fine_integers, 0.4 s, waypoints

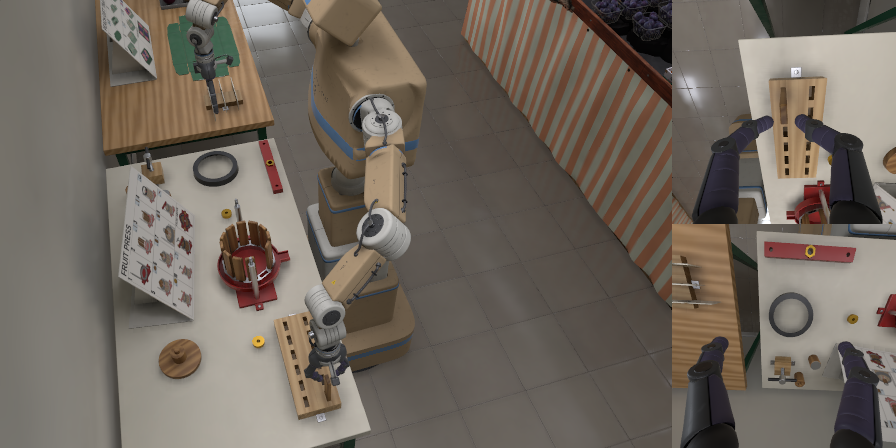R 380 -348 314, 0 0 -100, 0 100 0, 126, tips 0 -74 146, 0 74 147. L 273 649 159, 0 0 -100, 100 -1 0, 24, tips 0 21 146, 0 -20 147. Base. Camera 456 1266 1537, -20 -61 -77, -96 29 1
37979,-34846,31440,-5,-31401,36,12610,0,-7440,14611,0,7366,14673,27317,64877,15900,22341,22086,54,2436,0,2096,14584,0,-2000,14665,0,0,0

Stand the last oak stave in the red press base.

38008,-34839,31429,-5,-31397,24,12610,0,-7436,14613,0,7360,14675,27249,64992,12931,22378,22129,-75,1516,0,1596,14584,0,-1500,14665,17,-11,-1
